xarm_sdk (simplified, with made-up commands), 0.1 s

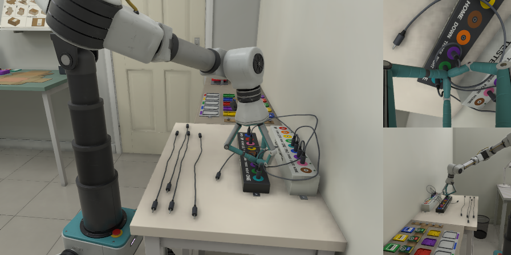R 624 -139 38, 20 3 -98, 97 16 20, 0, tips 0 -5 167, 7 4 168, -7 4 167. Base. Camera 611 -817 426, -24 90 -38, 97 25 0
arm.set_servo_cartesian([624.2, -138.7, 37.8, 168.6, 0.1, 99.1])
arm.set_gripper_position(2)
arm.move_thumb(0.0, -4.7, 166.9)
arm.move_index(6.5, 3.7, 167.9)
arm.move_middle(-6.7, 3.7, 167.4)
base.move(0.0, 0.0, 0.0)

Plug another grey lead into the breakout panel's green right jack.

arm.set_servo_cartesian([621.8, -139.3, 29.6, 168.7, 0.1, 99.1])
arm.set_gripper_position(0)
arm.move_thumb(0.0, 3.2, 161.9)
arm.move_index(-5.5, -3.3, 160.9)
arm.move_middle(5.3, -3.3, 160.4)
base.move(0.0, -0.1, 0.0)
